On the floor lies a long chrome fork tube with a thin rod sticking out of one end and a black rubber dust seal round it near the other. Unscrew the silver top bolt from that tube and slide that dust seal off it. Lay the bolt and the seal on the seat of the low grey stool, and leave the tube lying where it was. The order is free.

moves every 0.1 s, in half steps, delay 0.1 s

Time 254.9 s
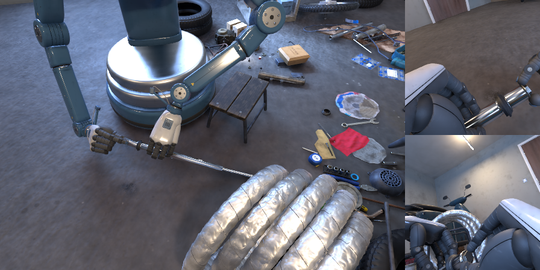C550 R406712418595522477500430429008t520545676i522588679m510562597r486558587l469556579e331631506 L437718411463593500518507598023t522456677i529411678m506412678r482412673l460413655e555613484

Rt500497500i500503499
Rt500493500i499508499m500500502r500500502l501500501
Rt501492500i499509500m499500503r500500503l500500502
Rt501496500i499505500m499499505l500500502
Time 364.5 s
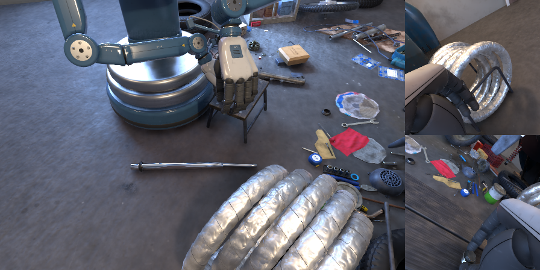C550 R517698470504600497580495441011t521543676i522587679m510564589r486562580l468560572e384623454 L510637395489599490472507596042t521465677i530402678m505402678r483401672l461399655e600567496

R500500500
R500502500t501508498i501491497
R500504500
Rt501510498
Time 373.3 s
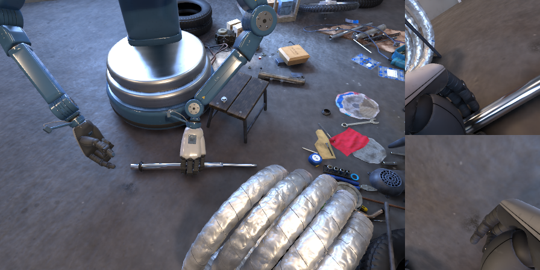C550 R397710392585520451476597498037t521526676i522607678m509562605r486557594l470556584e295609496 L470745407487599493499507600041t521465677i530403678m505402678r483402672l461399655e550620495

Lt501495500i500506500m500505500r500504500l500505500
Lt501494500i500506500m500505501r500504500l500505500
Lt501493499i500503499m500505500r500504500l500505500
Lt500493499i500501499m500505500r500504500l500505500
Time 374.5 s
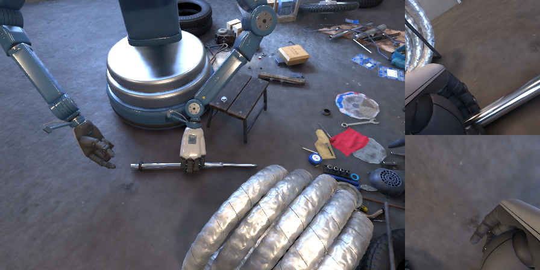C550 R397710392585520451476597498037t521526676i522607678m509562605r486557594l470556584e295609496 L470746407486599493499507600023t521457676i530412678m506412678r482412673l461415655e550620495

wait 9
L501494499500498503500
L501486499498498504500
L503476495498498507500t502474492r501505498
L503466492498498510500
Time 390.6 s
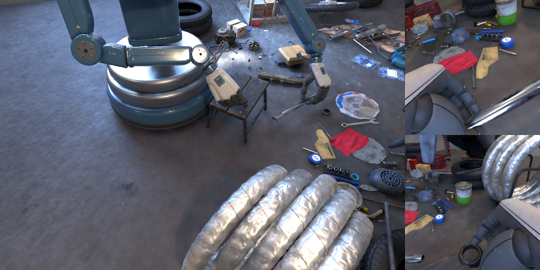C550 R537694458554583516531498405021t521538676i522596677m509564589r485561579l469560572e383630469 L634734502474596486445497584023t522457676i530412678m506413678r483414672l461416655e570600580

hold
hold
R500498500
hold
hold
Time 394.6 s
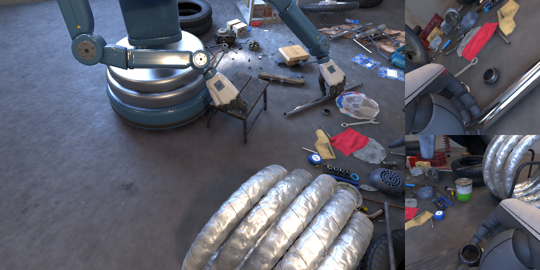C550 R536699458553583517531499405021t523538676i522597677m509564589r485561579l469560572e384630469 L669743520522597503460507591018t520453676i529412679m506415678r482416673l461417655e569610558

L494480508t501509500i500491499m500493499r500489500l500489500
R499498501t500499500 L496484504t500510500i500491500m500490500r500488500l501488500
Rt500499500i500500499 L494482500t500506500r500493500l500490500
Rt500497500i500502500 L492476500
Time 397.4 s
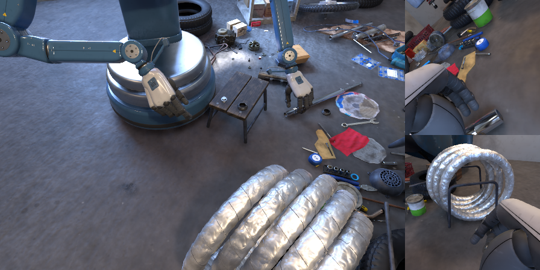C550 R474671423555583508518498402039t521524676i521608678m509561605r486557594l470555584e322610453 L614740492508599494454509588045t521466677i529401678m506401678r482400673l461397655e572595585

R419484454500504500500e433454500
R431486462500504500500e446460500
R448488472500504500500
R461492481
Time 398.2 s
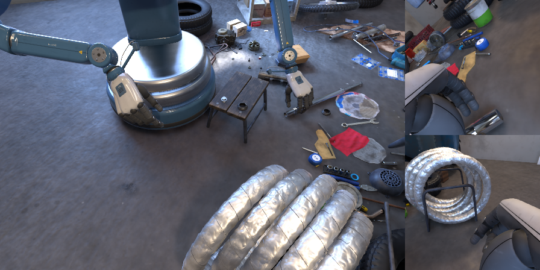C550 R451667410555583506514498401039t521524676i521608678m509561605r486557594l470555584e304597453 L614740492508599494454509588045t521466677i529401678m506401678r482400673l461397655e572595585

L499502499499500501500
L499508499500500503500
L499516499
R497498500 L502520496501500501500
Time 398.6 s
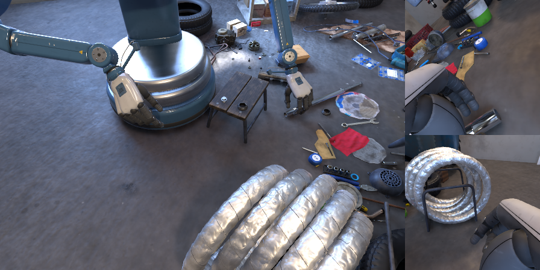C550 R452667410555583506514498401039t521524676i521608678m509561605r486557594l470555584e304597453 L614741492506600494454509588045t521466677i529401678m506401678r482400673l461397655e571596585

L499522499
L501516499500500500500
L499510501
L499508501500500500500
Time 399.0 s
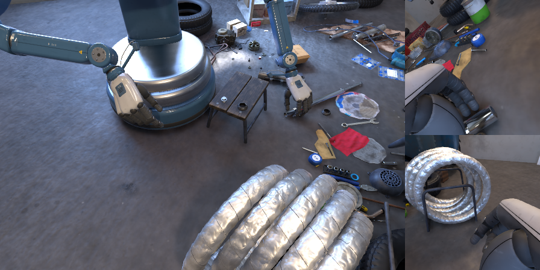C550 R451667410555583506514498401039t521524676i521608678m509561605r486557594l470555584e304597453 L614746491505600494454507588045t521467676i529401678m506401678r482400673l461397655e568601583

hold
L500508500
R501498501
hold
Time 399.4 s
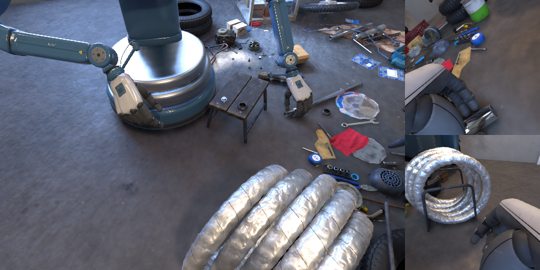C550 R451667410555583506514498401039t521524676i521608678m509561605r486557594l470555584e304597454 L614746492504600495454506588044t522466676i529401678m506401678r482400673l461397655e569600581

Lt499499501i500502500m500501500r500502500l500501500
L496504498t499496500i500506500m500505500r500505500l500505500
L496500498
Lt499496500i500506500m500505500r500505500l500505500
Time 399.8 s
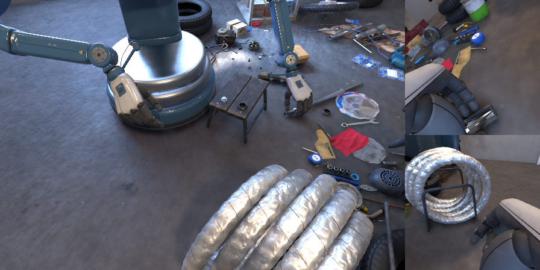C550 R451667410555583506514498401039t521524676i521608678m509561605r486557594l470555584e304597454 L614746492504600496454506589039t522465676i529404678m506404678r482403673l461400655e571599581

Lt499496500i500506500m500505500r500505500l500505500
Li500506500r500505500l500505500
Lt500495500i500506500m500505500r500505500l500505500
Lt500494500i500501500m500505500r500505500l500506500
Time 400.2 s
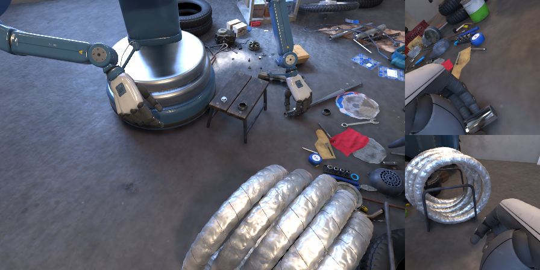C550 R451667410555583506514498401039t521524676i521608678m509561605r486557594l470555584e304597453 L614746492504600495454506589034t521464677i530410679m506409678r482409673l461406655e570599582

Lt500493499m500505500r500505500l500506500
Lt500491499m500499500r500501500l500506500
Lt500491499r500499500l500506500
Lt500491499l500506500
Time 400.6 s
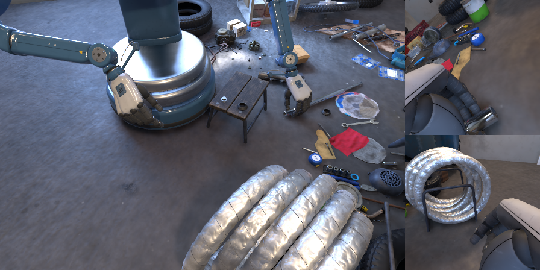C550 R451667410555583506514498401039t521524676i521608678m509561605r486557594l470555584e304597454 L614746492504600495454506589031t521463677i530411679m506411678r482412673l461414655e570599582

Lt500490499l500506500
Lt500490499l500506500
Lt500490499l500505500
Lt500489499
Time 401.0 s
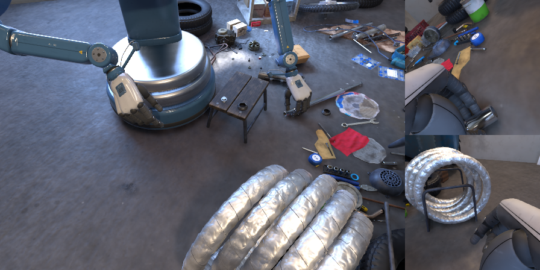C550 R451667410555583506514498401039t521524676i521608678m509561605r486557594l470555584e304597454 L614746492504600496454506589030t522462678i530411679m506410678r482411673l461421655e570599582

Lt500488499
Lt500487499
Lt500486498
Lt500484498
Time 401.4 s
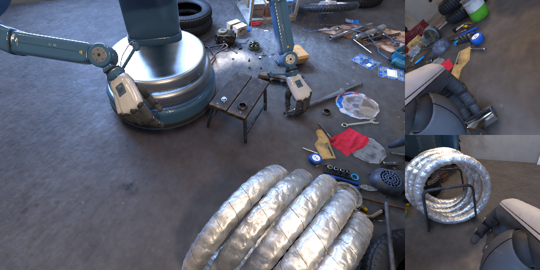C550 R451667410555583506514498401039t521524676i521608678m509561605r486557594l470555584e304597454 L614745492504600496454506589029t522460679i530411679m506410678r482411673l461423655e571598582

Lt499483498
L501504489496500498500t500489497i500503499l500495500
L498504480501502501500t501480494i500508498m500504499r500503499l500491500
L501502486508500503500t502470490i500513497m500506498r500504499
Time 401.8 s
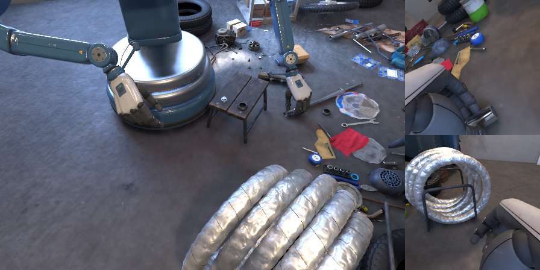C550 R451667410555583506514498401039t521524676i521608678m509561605r486557594l470555584e304597454 L613745492503600496454505589026t521458679i530411678m506410678r482410673l461421655e571598581

L505500493t504463487i499516495m500508497r500505498
L503498506503500500500
Lt504466488i499518494
L500498503
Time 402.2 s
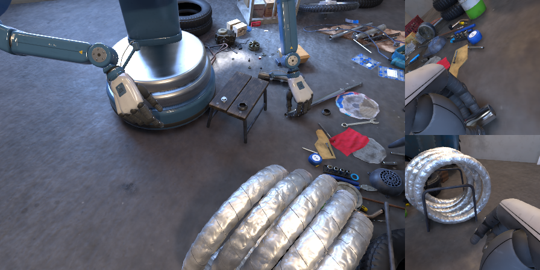C550 R451667410555583506514498401039t521524676i521608678m509561605r486557594l470555584e304597453 L614746491502600500455501589023t520454678i529410679m505410678r482410673l461414655e580593575

L500498503500498500500
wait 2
L503494503
L504490504499498501500
L507488505
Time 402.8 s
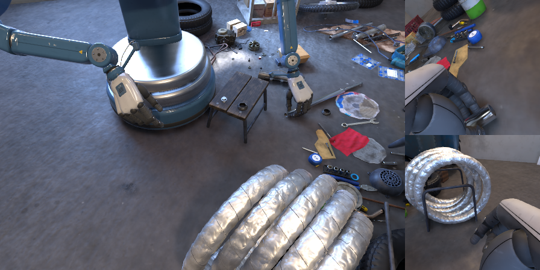C550 R451667410555583506514498401039t521524676i521608678m509561605r486557594l470555584e304597454 L614746491502600500455501589023t521455678i530411679m505410678r482410673l461414655e580593575

L511486506500500503500
L519486507
L522486510499498501500
L518484511
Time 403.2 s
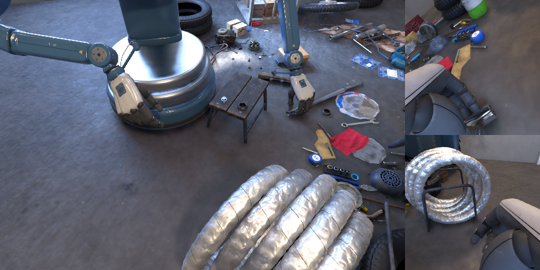C550 R451667410555583506514498401039t521524676i521608678m509561605r486557594l470555584e304597454 L617744493500600500455500589023t521454678i530410679m505410678r482411673l461414655e580592577

L516480509497498500500
L512474505494500503500
L508468506493500504500
L505460506493498504500
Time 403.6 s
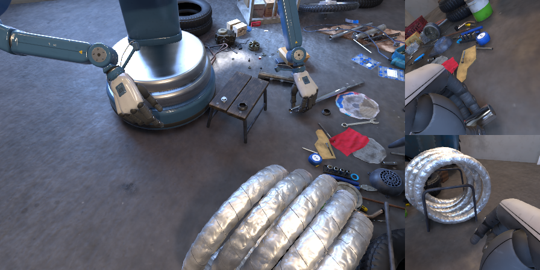C550 R451667410555583506514498401039t521524676i521608678m509561605r486557594l470555584e304597454 L619740494498600497454502589023t521454678i530410679m505410678r482411673l461414655e578592580

L505456503490498504500
L503460503490498504500
L501468504493498504500
L503478500
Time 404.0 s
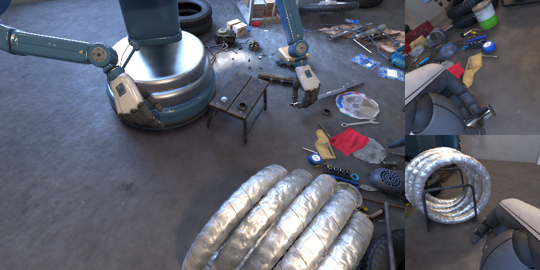C550 R451667410555583506514498401039t521524676i521608678m509561605r486557594l470555584e304597454 L620732495496599491454506588023t521454678i530411679m505410678r482411672l461414655e574590588

L500488500497500500500
Lm501509496r501503499
hold
hold
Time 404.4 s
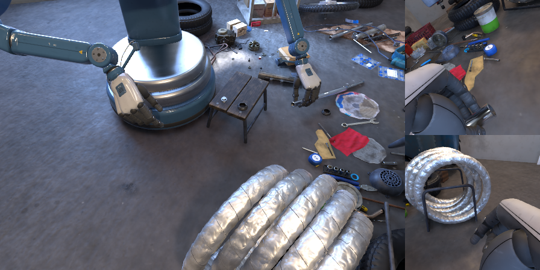C550 R451667410555583506514498401039t521524676i521608678m509561605r486557594l470555584e304597454 L620731495496599489454508588023t521454678i530410679m506410678r482411672l461414655e573590590

L503486495499498501500
L506478489498496504500
L512472481497494505500
L515470478496494504500
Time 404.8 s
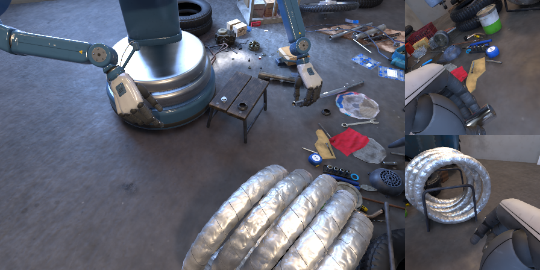C550 R451667410555583506514498401039t521524676i521608678m509561605r486557594l470555584e304597454 L621729493494599488452508587023t521455678i530411679m506410678r482411672l461414655e574589589

L521470473497492503500
L525474467497490503500i499519493
L529480458496488501500
L529486455497488500500
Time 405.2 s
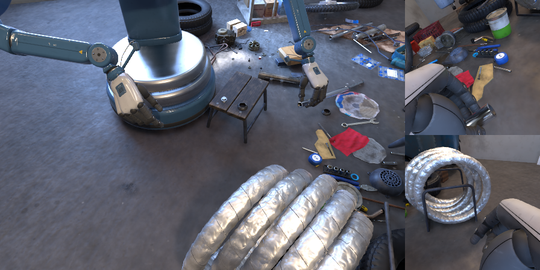C550 R451667410555583506514498401039t521524676i521608678m509561605r486557594l470555584e304597454 L626724487492599485446509584023t521455678i530411679m506410678r482411672l461414655e579586586

L535488450499486499500
L538490447499486499500
L540490448497484497500
L541492450497484497500
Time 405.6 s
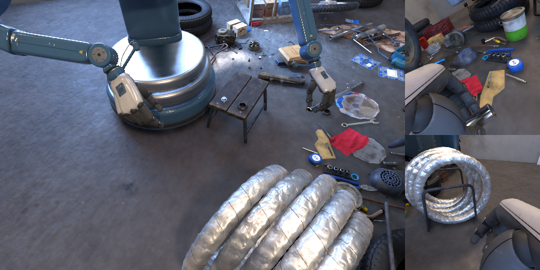C550 R451667410555583506514498401039t521524676i521608678m509561605r486557594l470555584e304597454 L633724476494598483438510578023t521455678i530411678m506410678r482411672l461414655e585585577

L543494449497484497500e526500439
L544496450499486496500e526500436
L544496450500486494500
L544502453500484494500
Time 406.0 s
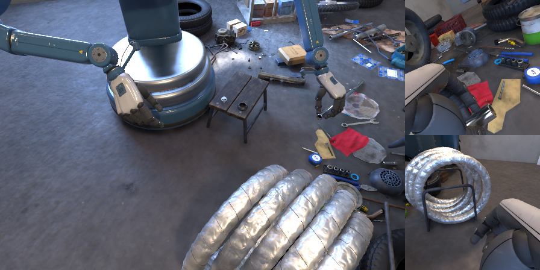C550 R451667410555583506514498401039t521524676i521608678m509561605r486557594l470555584e304597454 L643724465497598481430512571023t521455678i530411678m506410678r482411672l461414655e590586565

L547504450500484494500
L544510453502484496500
L547514453502484493500
L546518456503486492500
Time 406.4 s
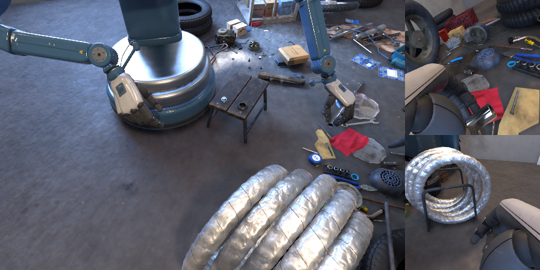C550 R451667410555583506514498401039t521524676i521608678m509561605r486557594l470555584e304597454 L653728455502598482423513563023t521455678i530411678m506410678r482411672l461414655e592589551

L542520460503486492500
L537520464503488492500
L531522472505490493500t504467489r500502500
L527522476505490493500
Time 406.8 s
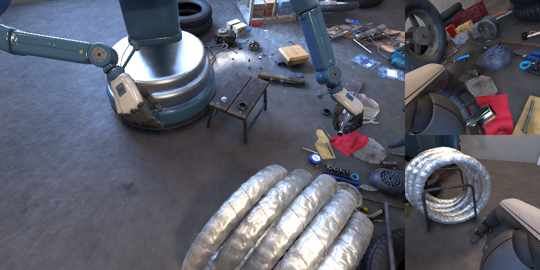C550 R451667410555583506514498401039t521524676i521608678m509561605r486557594l470555584e304597454 L662733446507599484418515556023t521455678i530410678m506410678r482412672l461414655e588596535

L519520483505492493500
L511516488503496495500
L505506493502498496500
hold
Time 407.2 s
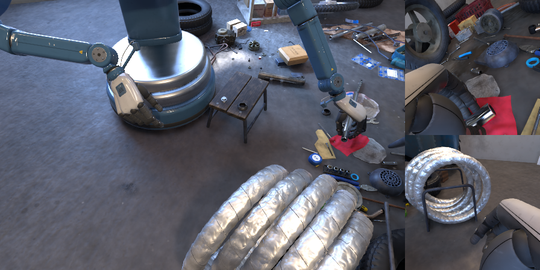C550 R451667410555583506514498401039t521524676i521608678m509561605r486557594l470555584e304597454 L666738443510599488416515553023t522455678i530410678m506411678r482411673l461414655e583602522

hold
hold
hold
hold
L497492500
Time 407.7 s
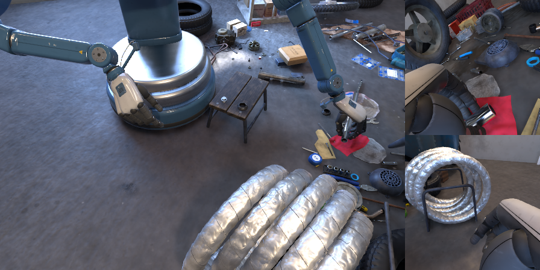C550 R451667410555583506514498401039t521524676i521608678m509561605r486557594l470555584e304597454 L666738443511599488416516552023t522455678i530410678m506411678r482411673l461414655e582603521

hold
hold
Lt502467489i499520493r501503499
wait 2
L500498500501500501500
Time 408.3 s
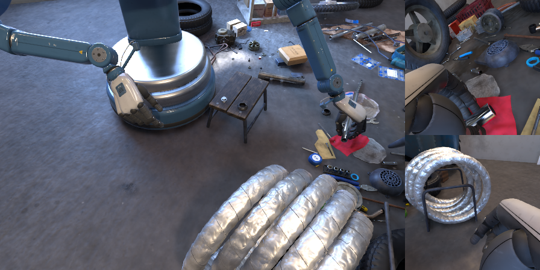C550 R451667410555583506514498401039t521524676i521608678m509561605r486557594l470555584e304597454 L666738443511599488416516552023t522455678i530411678m506411678r483412672l461414655e582603522

L503502497504500502500
L502506496
L500508497503500497500
L499508501503500497500
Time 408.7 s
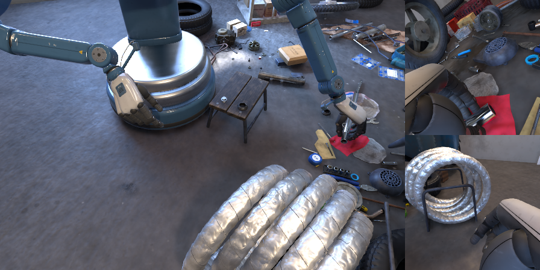C550 R451667410555583506514498401039t521524676i521608678m509561605r486557594l470555584e304597454 L666740442510599490416514553023t522455678i530411678m506411678r483412672l461414655e581603518

L500506500503500497500
L500504500
L499502501
L499500501501500499500
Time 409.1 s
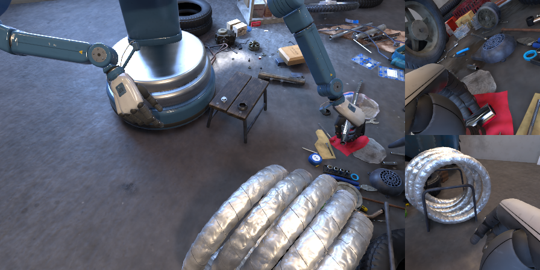C550 R451667410555583506514498401039t521524676i521608678m509561605r486557594l470555584e304597454 L666743442511599492416514553023t522455678i530411678m506411678r483412672l461414655e577606512

L500498500
L500496500
hold
hold
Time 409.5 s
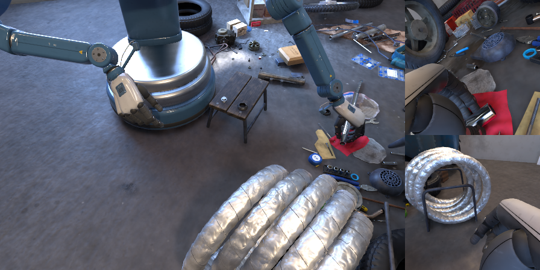C550 R451667410555583506514498401039t521524676i521608678m509561605r486557594l470555584e304597454 L666743442512599492417514553023t522455678i530411678m506411677r483412672l461414655e575607510

L499498501t501483496i499510497m500504499r500501500
Lt500501500i500501500m500501500r500501500
Li500499500m500499500r500499500l500499500
hold
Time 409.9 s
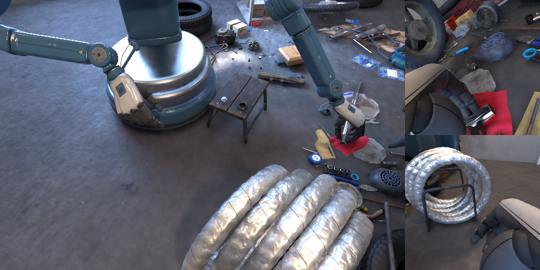C550 R451667410555583506514498401039t521524676i521608678m509561605r486557594l470555584e304597454 L667744442512599492417514553026t522457679i530410679m506410678r483411673l461414655e574607509

Lt500500499i500499500m500499500r500498500l500498500
Li500499500m500499500l500498500
Lt500504500i500496500m500495500r500495500l500495500
Lt500509499i500492499m500490499r500493499l500490500
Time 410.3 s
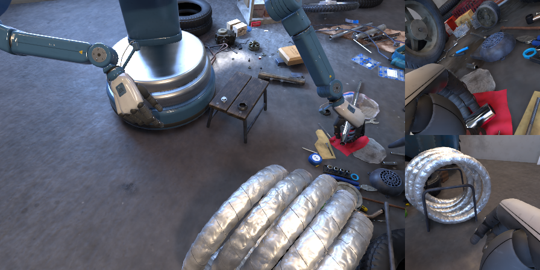C550 R451667410555583506514498401039t521524676i521608678m509561605r486557594l470555584e304597454 L666744442512599492417514553029t522457678i530407679m506408678r483409673l461412655e574608509

Lt500510499i500489499m500488500r500489500l500489500
Lt500506499i500492499m500492500l500489500
Li500498500m500498500r499497500
Li500503500m500502500
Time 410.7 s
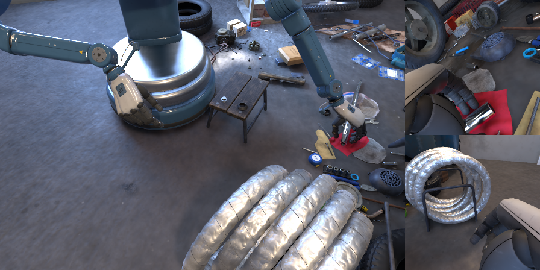C550 R451667410555583506514498401039t521524676i521608678m509561605r486557594l470555584e304597454 L666744442512599492417514553049t521467677i530397678m506396678r483398673l461399655e574608509

Li500504500m500503500r500502500
Lm500503500
Lt500499500m500503500
hold
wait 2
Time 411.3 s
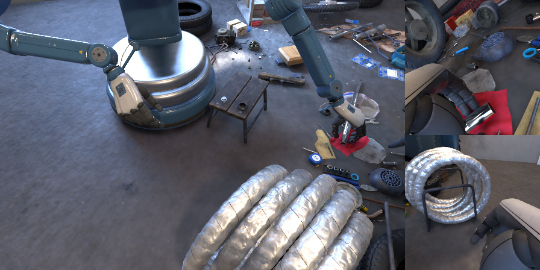C550 R451667410555583506514498401039t521524676i521608678m509561605r486557594l470555584e304597454 L666744442512599492417514553044t522466677i530400678m506401678r483400673l461397655e574608509

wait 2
Lt500504500i500497500m500496500r500496500l500496500
Lt500507500i500493500m500492500r500493500l500493500
Lt500508500i500493500r500493500l500493500
Lt500505500
hold
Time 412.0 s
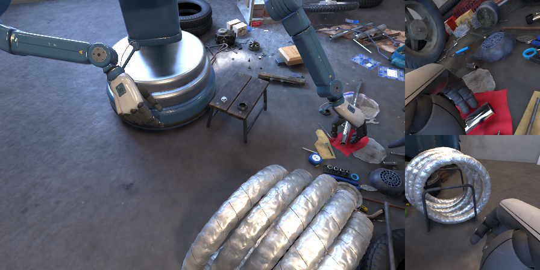C550 R451667410555583506514498401039t521524676i521608678m509561605r486557594l470555584e304597454 L666744442512599492417514553058t521473677i530394678m506394678r483393673l461390655e574608509

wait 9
L499494501
hold
hold
hold
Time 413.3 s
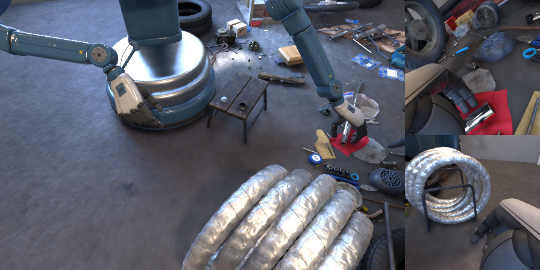C550 R451667410555583506514498401039t521524676i521608678m509561605r486557594l470555584e304597454 L666744442512599492417514553060t521474677i530393678m506393678r483392673l461389655e575607510

L500480500t500503500i500497500m500497500r500497500l500497500
L500466500t500506500i500494500m500494500r500494500l500494500
L501450504t500509500i500491500m500491500r500491500l500492500
L494442503500500500500i500493500m500493500r500493500l500493499
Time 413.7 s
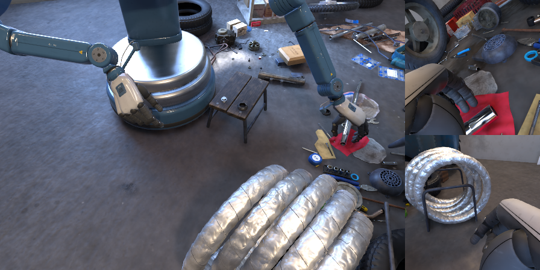C550 R452667410555583506514498401039t521524676i521608678m509561605r486557594l470555584e304597454 L667741442512599492416515553066t521477677i530390678m506390678r483389673l461386656e580604515

L488434513499498499500e563434567
L476430524497498497500t500502500e557430573
L460432539495496491500e550430576
L445434549492494488500
